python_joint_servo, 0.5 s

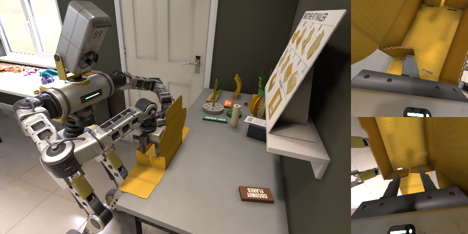R joints 82 22 -74 96 88 -98 157, 425 -31 901, -4 11 -99, 99 12 -2, 52. L joints 32 68 -42 128 69 -52 156, 417 174 846, 45 -52 -73, -89 -34 -31, 0. Torso joints 320. Base. Camera 795 -565 1407, -39 79 -47, 89 45 2
right.servo_j([1.438, 0.382, -1.291, 1.682, 1.540, -1.718, 2.737])
right.gripper.move(0.052)
left.servo_j([0.563, 1.187, -0.738, 2.242, 1.203, -0.906, 2.722])
left.gripper.move(0.000)
torso.move(0.320)
base.move(0.000, 0.000, 0.000)

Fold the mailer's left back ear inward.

right.servo_j([1.425, 0.381, -1.303, 1.675, 1.531, -1.710, 2.735])
right.gripper.move(0.053)
left.servo_j([0.636, 1.019, -0.779, 2.158, 1.124, -1.000, 2.747])
